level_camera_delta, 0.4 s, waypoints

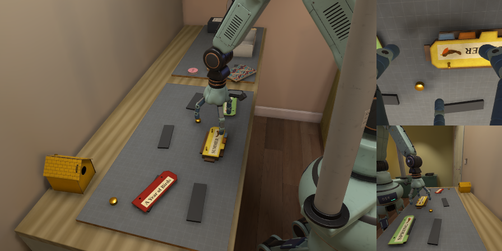R 72 608 786, -2 100 1, -75 0 -66, 126, tips 0 -71 147, 61 36 147, -61 36 147. Base. Camera 690, -3 63 78, 100 5 0

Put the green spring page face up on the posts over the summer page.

R509501532499574501499i500500500m500500500
